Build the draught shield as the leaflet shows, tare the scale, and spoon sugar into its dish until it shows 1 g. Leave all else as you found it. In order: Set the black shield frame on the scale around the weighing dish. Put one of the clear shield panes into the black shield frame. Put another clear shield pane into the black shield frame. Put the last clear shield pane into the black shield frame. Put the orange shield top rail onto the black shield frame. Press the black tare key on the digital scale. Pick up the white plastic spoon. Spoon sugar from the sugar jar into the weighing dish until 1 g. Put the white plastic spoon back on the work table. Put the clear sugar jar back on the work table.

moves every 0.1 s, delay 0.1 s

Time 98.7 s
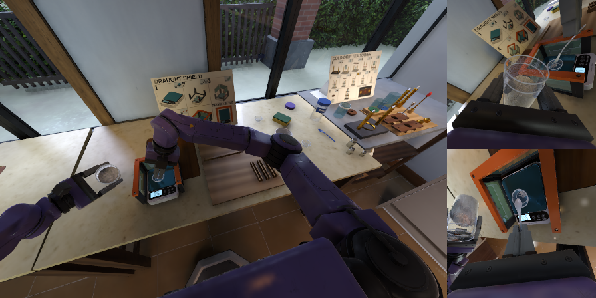C549 R439618320462591483590541516006e542586322 L400616323545530584556564448065e368574197 E484549

R506501493519490496500
R506501493523487495500
R506501492524486494500
R506501492525486494500
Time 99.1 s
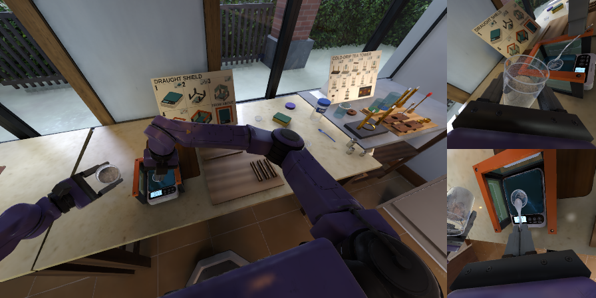C549 R441618318466594498589532533006e542581322 L400616323545530584556564448065e368574197 E484549

R506500492525486494500
R506499492524487495500
R505499493521488495500
R504499494516491496500
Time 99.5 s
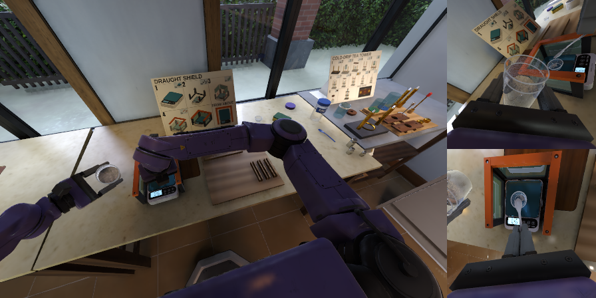C549 R443618315471593521583513554006e540572322 L400616323545530584556564448065e368574197 E484549

R503500496511494497500
R502500498507497499500
hold
R501500500501499500500
